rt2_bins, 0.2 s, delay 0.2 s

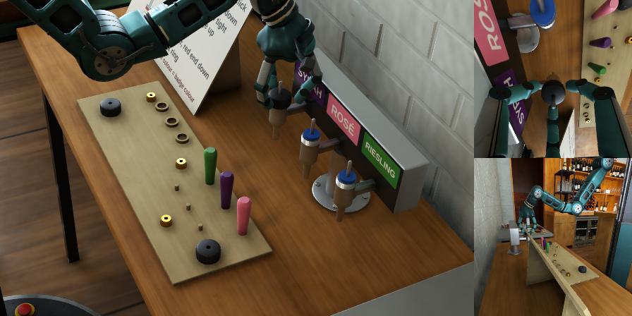R 475 309 179, 0 0 -100, -99 -13 0, 50, tips 0 -34 153, 28 16 153, -29 17 152. Base. Camera 709 -799 1010, -20 72 -66, 95 30 4

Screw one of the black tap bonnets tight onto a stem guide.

0 128 128 128 128 128 128 183 128 132 128 125 126 128 131 126 128 128 128 128
